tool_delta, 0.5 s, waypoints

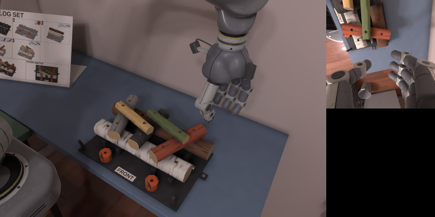R 154 391 480, 4 100 3, 75 -5 66, 45, tips 0 -35 176, 30 33 178, 0 33 178, -30 33 178. Base. Camera 640, 2 64 77, 100 -3 0

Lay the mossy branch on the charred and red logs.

done
